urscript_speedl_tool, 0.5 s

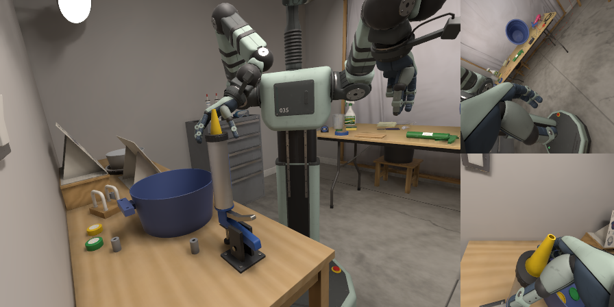R -45 99 596, -3 87 -49, -100 0 5, 81, tips 13 -11 103, 17 89 104, 4 89 105, -11 90 102. L 349 57 483, -1 100 1, -73 0 -69, 46, tips 13 -10 104, 20 -69 105, 5 -68 105, -8 -34 56. Base. Camera 433, -2 24 97, 100 10 0

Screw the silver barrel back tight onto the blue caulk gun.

speedl(in_tool([0.028, 0.000, -0.044, 0.00, 0.00, 0.00]), a=5) # right
rq_move(0) # right
set_thumb([0.000, 0.000, 0.000]) # right
set_index([0.000, 0.000, 0.000]) # right
set_middle([0.000, 0.000, 0.000]) # right
set_ring([0.000, 0.000, 0.000]) # right
speedl(in_tool([0.000, 0.001, 0.000, 0.00, 0.00, 0.00]), a=5) # left
rq_move(108) # left
set_thumb([0.000, 0.000, 0.000]) # left
set_index([0.000, 0.000, 0.000]) # left
set_middle([0.000, 0.000, 0.000]) # left
set_ring([0.000, 0.000, 0.000]) # left
set_base([0.000, 0.000, 0.000])
